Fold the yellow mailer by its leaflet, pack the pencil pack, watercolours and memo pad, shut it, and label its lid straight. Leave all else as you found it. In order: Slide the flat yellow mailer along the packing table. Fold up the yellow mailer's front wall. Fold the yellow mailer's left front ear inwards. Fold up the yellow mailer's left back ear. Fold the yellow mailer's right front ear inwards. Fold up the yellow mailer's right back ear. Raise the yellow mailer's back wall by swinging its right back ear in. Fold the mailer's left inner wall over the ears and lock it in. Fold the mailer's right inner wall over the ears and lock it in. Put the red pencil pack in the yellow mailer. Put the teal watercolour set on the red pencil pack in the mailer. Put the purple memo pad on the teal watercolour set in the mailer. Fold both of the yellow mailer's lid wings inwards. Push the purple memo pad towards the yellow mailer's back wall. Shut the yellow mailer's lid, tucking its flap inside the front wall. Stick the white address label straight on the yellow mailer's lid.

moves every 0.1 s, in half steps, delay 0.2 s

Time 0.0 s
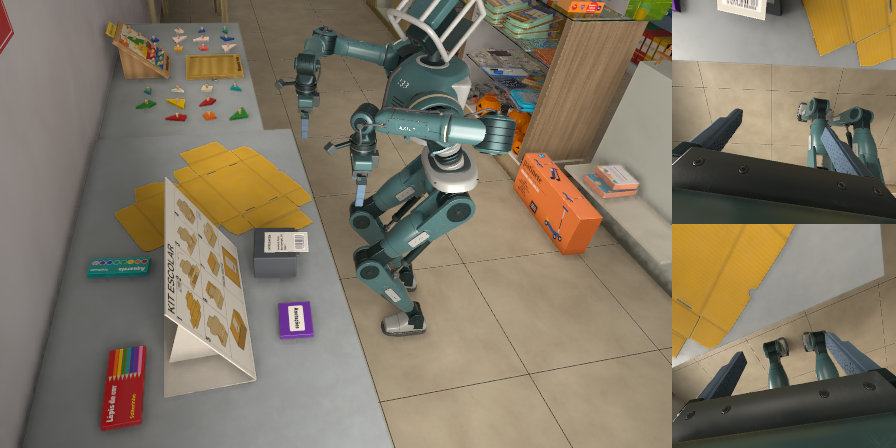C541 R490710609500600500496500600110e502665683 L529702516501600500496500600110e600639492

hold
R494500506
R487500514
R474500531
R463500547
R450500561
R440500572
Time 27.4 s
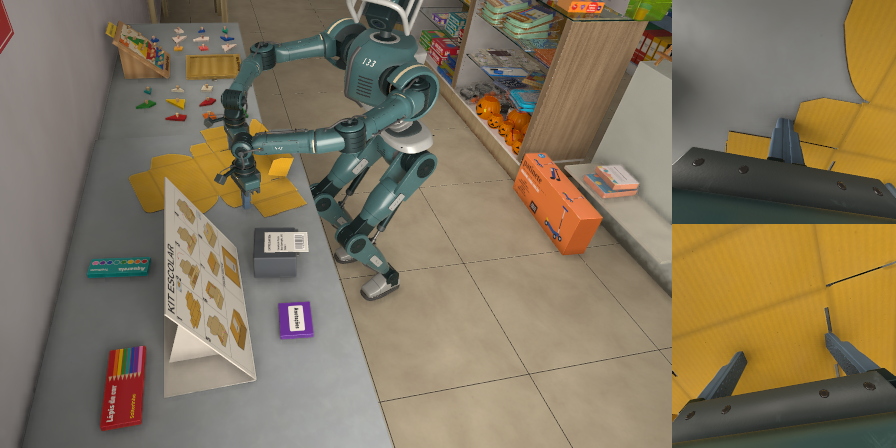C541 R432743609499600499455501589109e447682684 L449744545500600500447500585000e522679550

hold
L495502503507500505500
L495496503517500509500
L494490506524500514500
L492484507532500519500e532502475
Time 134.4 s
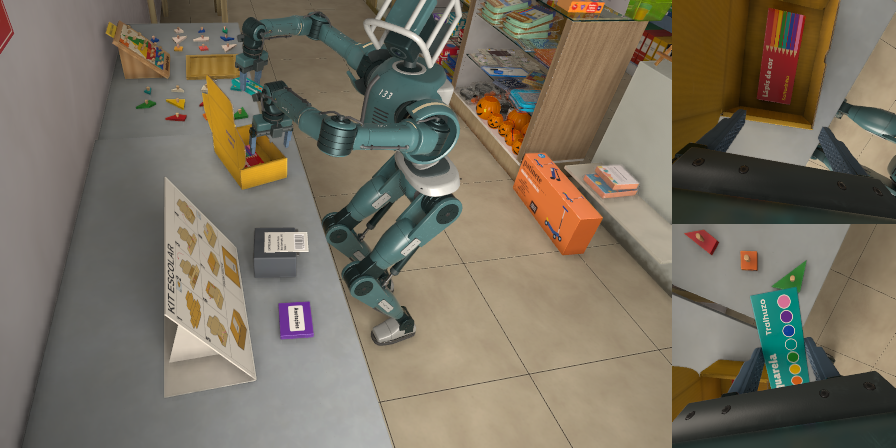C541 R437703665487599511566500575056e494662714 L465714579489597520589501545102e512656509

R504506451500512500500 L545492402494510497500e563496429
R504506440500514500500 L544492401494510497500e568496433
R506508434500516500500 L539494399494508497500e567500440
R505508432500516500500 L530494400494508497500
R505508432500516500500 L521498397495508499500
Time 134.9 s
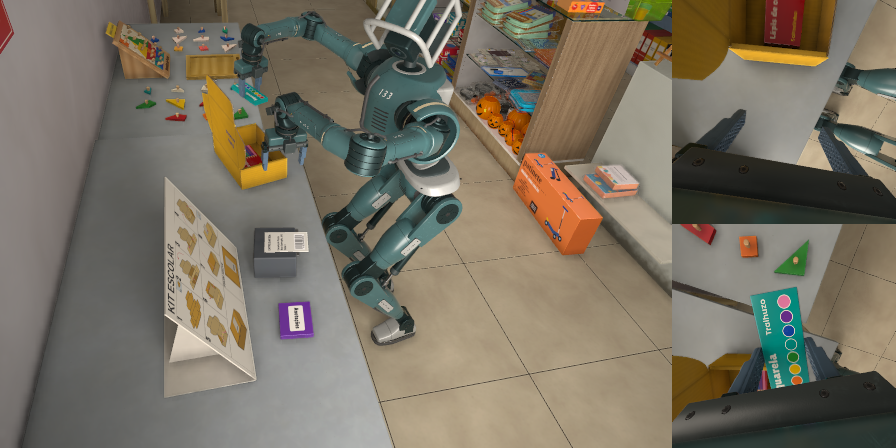C541 R438705654488599512573500569056e489661709 L478712553492599515593501537102e528655489

R507508431500516500500 L515498394495506499500
R508508433500516500500 L512500394495506499500
R506506434500516500500 L511500395495506499500e556508472
R506506434501514502500 L511500395494506497500e551506477
R510508434501510502500 L510500393494506497500e549506481
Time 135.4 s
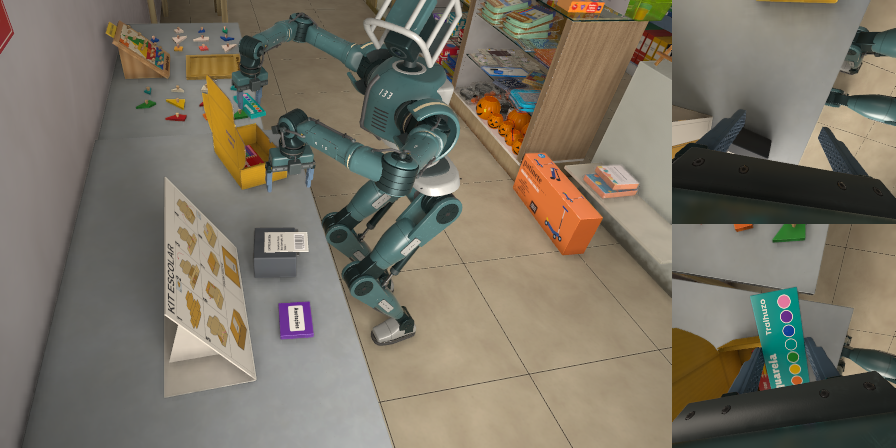C541 R440707635491599514583500556056e480658696 L483711526495599512595502531102e546659477

R513510435504504502500e477488444 L510500393495508499500
R513510435504502502500 L512500394495508499500
R513508435505500504500 L512500394495506499500
R513510435505500504500 L511500395495506499500
R512508437505500504500 L510500393495506499500
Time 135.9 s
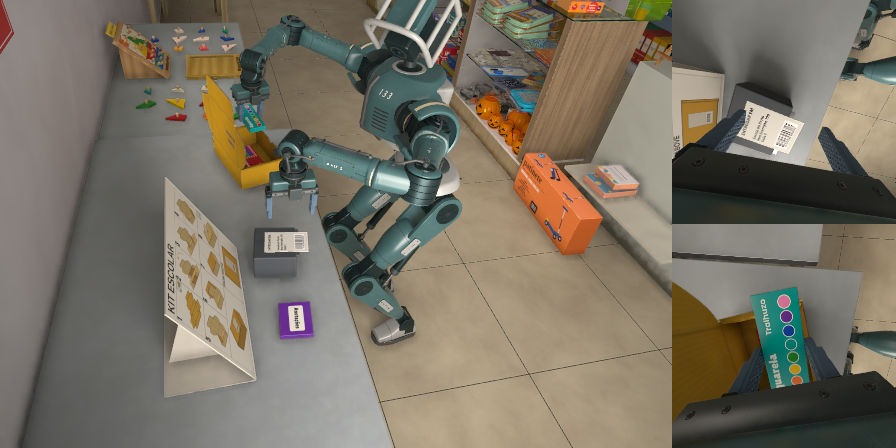C541 R443709618490598518586500551056e473656681 L486711497497600507597501525102e559661472

R511506443504500502500 L511502395495506499500
R510504457503500501500 L511504395495506499500
R507504473503500501500 L512504396496506498500
R504502486 L513508395496506498500e500500500
L512510396495506499500e494498501
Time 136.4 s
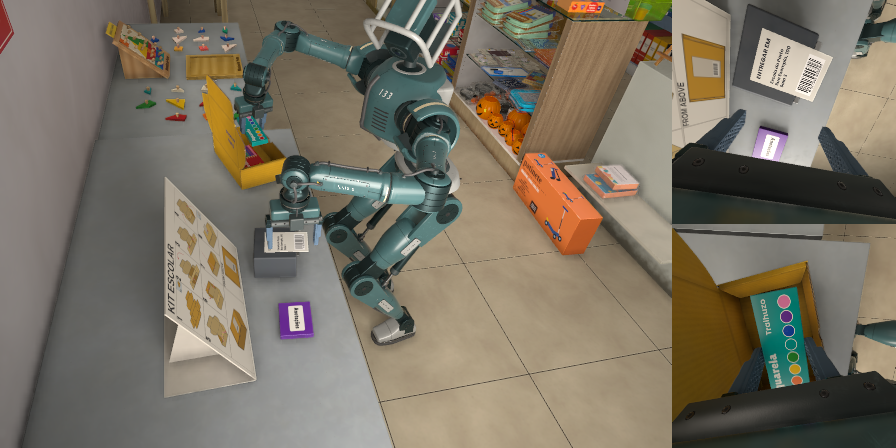C541 R447711604487597522586500551056e470656666 L489712468498600504598501519102e564664471

L510510402496506500500e488498503
L511510411496506500500
L508506433
L504504456497502499500
L501502478
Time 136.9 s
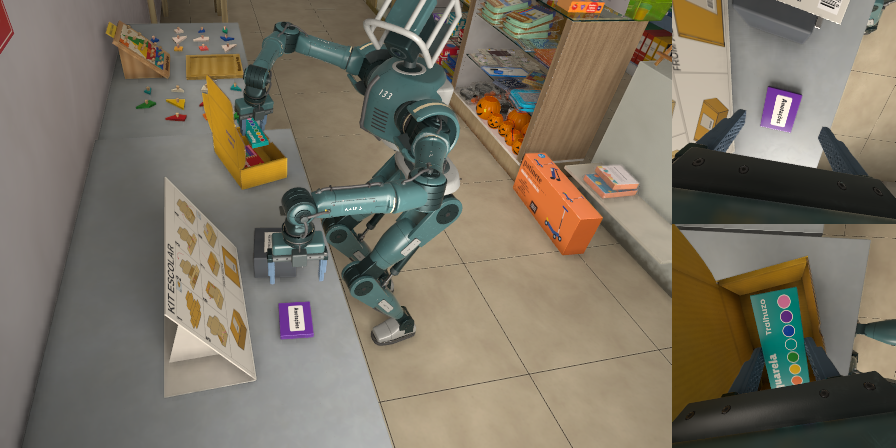C541 R447711602487597522586500551056e469656664 L493714442500600501599500514102e562664471

hold
hold
hold
hold
R497510499497500499500 L499512498
R494524497494500497500 L499528498
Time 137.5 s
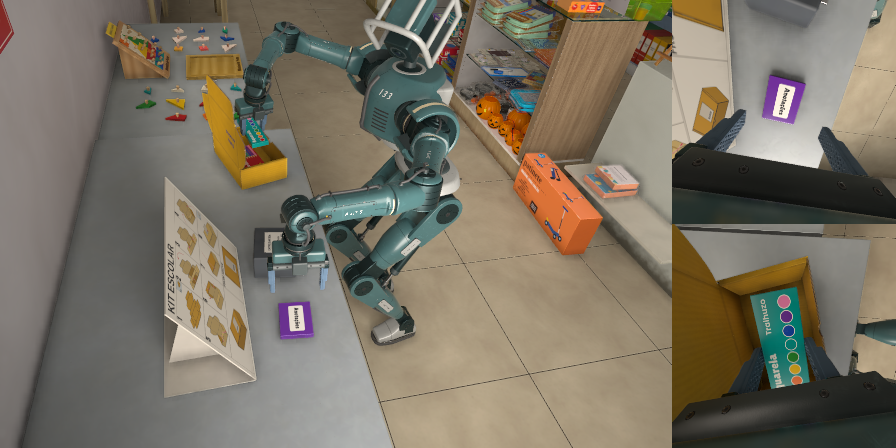C541 R447711602487597522586500551056e469656664 L493715438500600500599500513102e560664471

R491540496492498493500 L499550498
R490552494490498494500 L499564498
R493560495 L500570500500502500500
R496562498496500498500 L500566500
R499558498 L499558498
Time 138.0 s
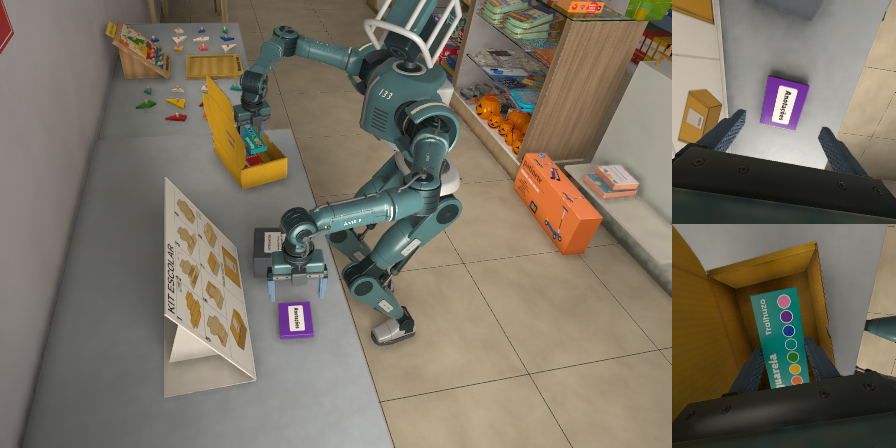C541 R445719602490598516586500552056e468661666 L493724438500600500599500513102e560668471

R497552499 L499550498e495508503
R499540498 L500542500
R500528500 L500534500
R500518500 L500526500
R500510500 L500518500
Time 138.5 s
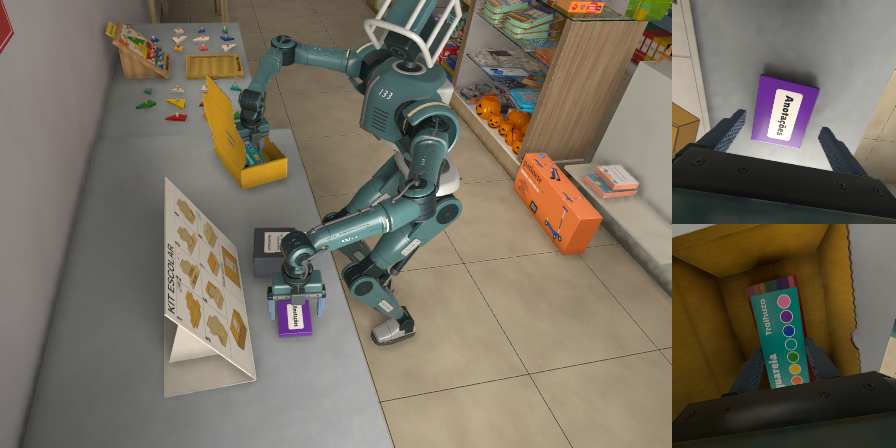C541 R444734601492599515586500552056e468668665 L493739438500600500599500513102e559672471

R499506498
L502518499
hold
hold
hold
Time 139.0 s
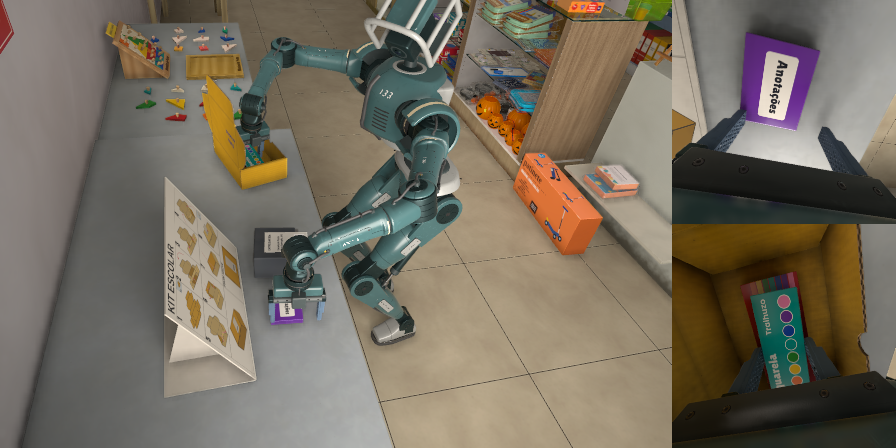C541 R445737601491599515586500552056e467670665 L493741438497600500599503513101e559673471

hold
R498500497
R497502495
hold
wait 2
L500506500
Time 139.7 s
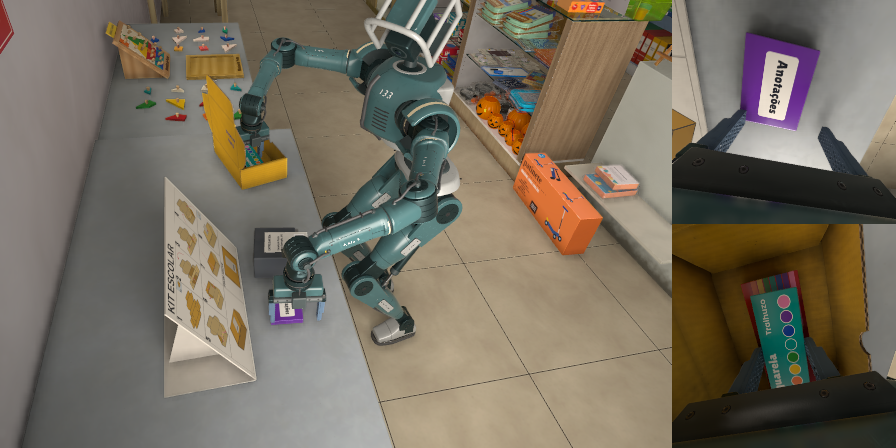C541 R444737601491599514586500552056e467670665 L493741438497600500599503513101e560673471

R499502498 L500494500
R500504500 L496478505499498494500
L491464512
L485470525
R500504500500500500497 L477486536
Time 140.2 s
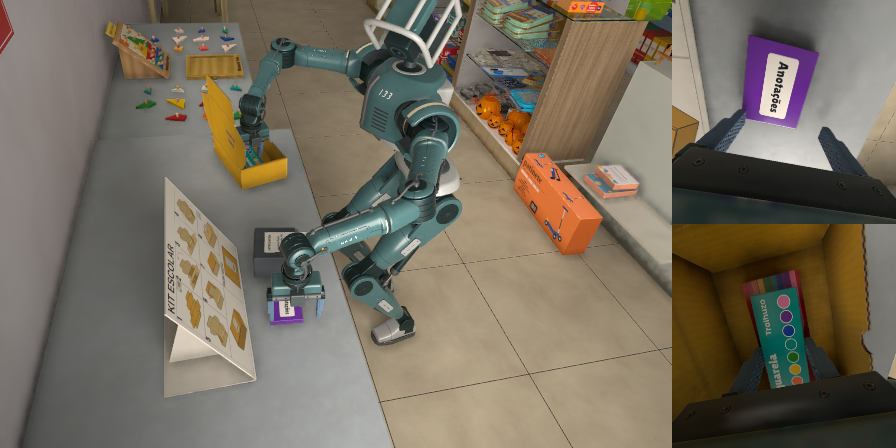C541 R444737601491599514586500552056e467670665 L492738438500600500599500513102e559672471

L476498539
L479506535
L485516522
L492522509
L498528504
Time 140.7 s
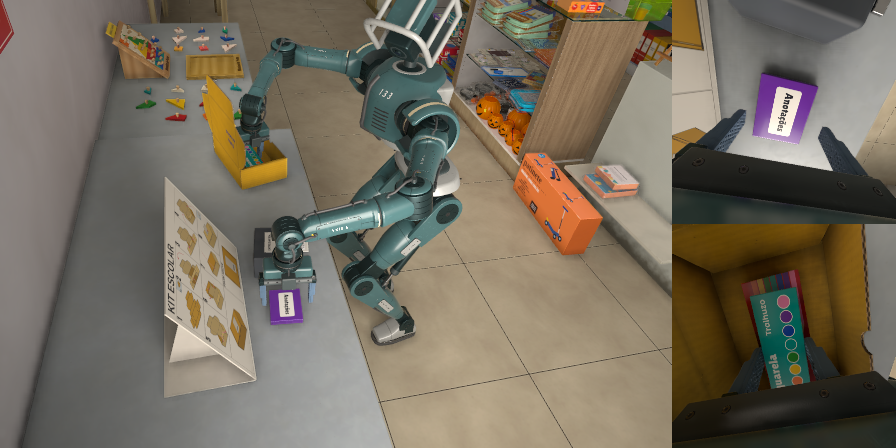C541 R444737601491599514586501551056e467670665 L487736447500600499599500513102e557671472

L500528500
L500522500
L500514500
L499508498
hold
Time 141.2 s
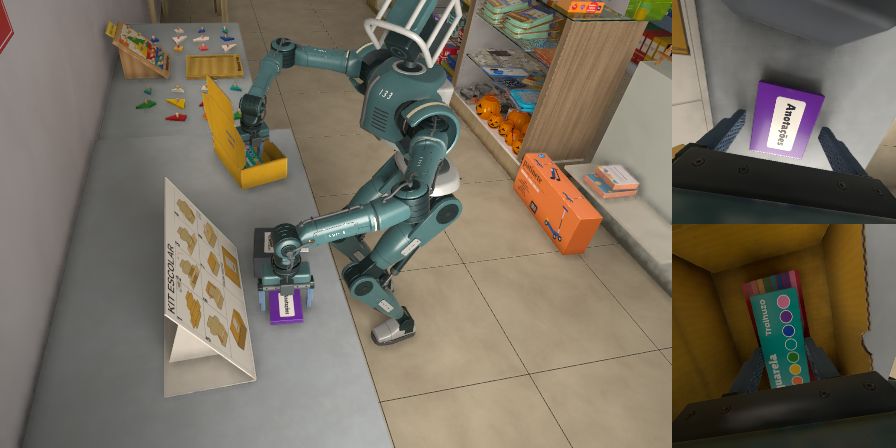C541 R444737601491599514586501551056e467670665 L486743448500600500599500513102e555673472

L500500500
hold
R500504500502500499517 L500500500500500500497
hold
R500502500 L500500500500500500497
L500500500
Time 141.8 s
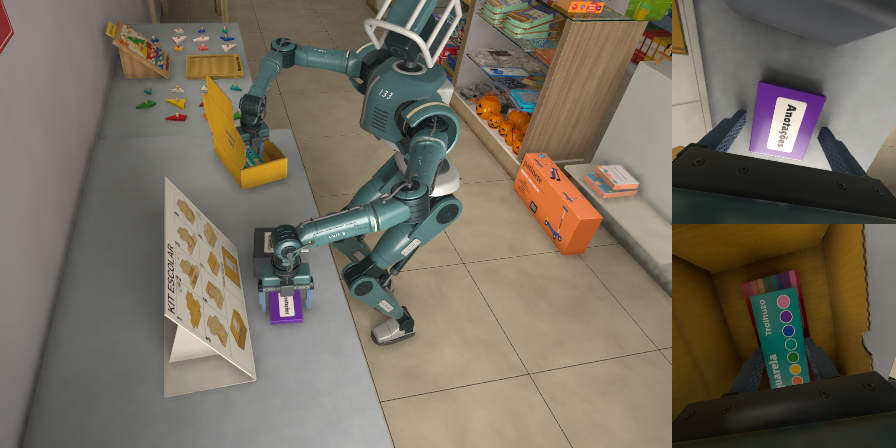C541 R444737601491599515586500551056e467670665 L486743448500600500599500513099e555674472

L500500500500500500497
R500500500
L500500500500500500497
hold
L500500500500500500497
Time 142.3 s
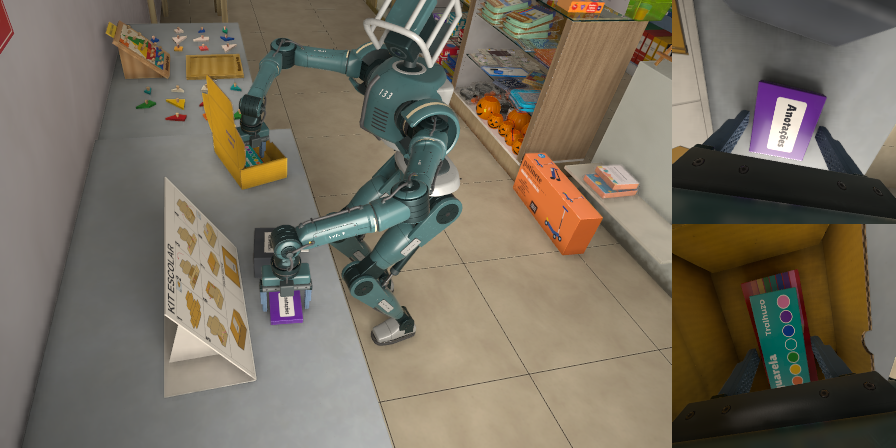C541 R444737601491598515586500551073e467670664 L486743448500600500599500513093e555674472

hold
L500500500500500500497
hold
L500500500500500500497
hold
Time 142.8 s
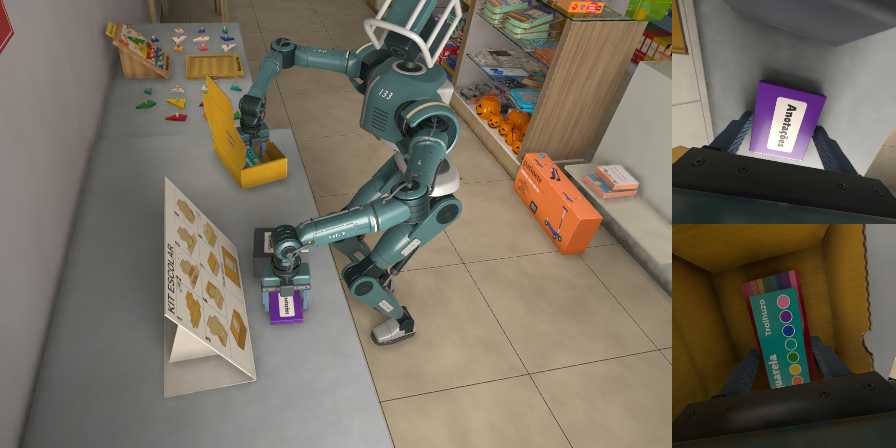C541 R444737601491598515586500551073e467670664 L486743448500600500599500513084e555674472

L500500500500500500497
hold
L500500500500500500497
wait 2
R500498500
R500494500
R501478502
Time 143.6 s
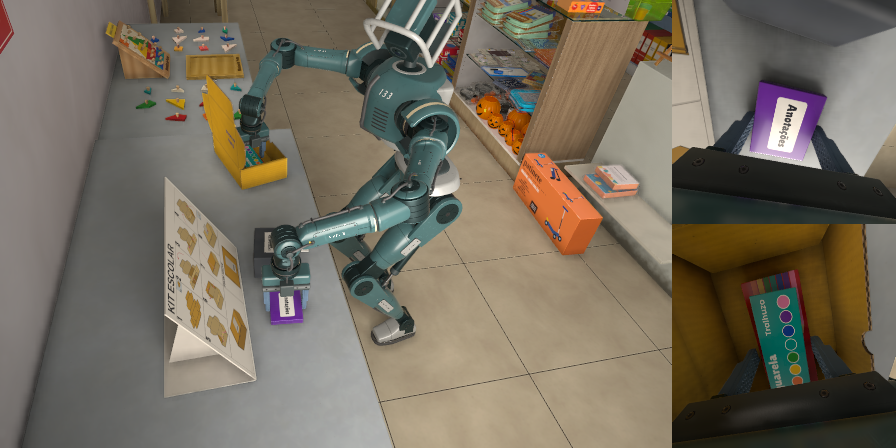C541 R444737601491598515586500551073e467670665 L486743448500600500599500513078e555674472

R504458502
R504432502
R506418503e506454506
R506426503
R504448502
